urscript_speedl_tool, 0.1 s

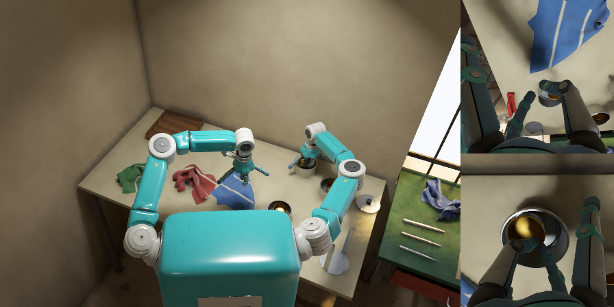R 346 1406 1341, -3 99 11, 34 11 -93, 0, tips 0 -4 123, 84 0 118, 0 6 123, -84 0 118. L 51 1262 1110, 0 100 0, -21 0 98, 13, tips 0 13 123, 96 0 109, 0 -13 123, -96 0 109. Base. Camera 1460, 0 71 71, 100 0 0

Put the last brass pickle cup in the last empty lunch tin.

speedl(in_tool([0.002, 0.005, 0.025, 0.00, 0.00, 0.00]), a=5) # right
rq_move(255) # right
set_thumb([0.000, 0.000, 0.000]) # right
set_index([0.000, 0.000, 0.000]) # right
set_middle([0.000, 0.000, 0.000]) # right
set_ring([0.000, 0.000, 0.000]) # right
speedl(in_tool([0.000, 0.000, 0.000, 0.00, 0.00, 0.00]), a=5) # left
rq_move(230) # left
set_thumb([0.000, 0.000, 0.000]) # left
set_index([0.000, 0.000, 0.000]) # left
set_middle([0.000, 0.000, 0.000]) # left
set_ring([0.000, 0.000, 0.000]) # left
set_base([0.000, 0.000, 0.00])
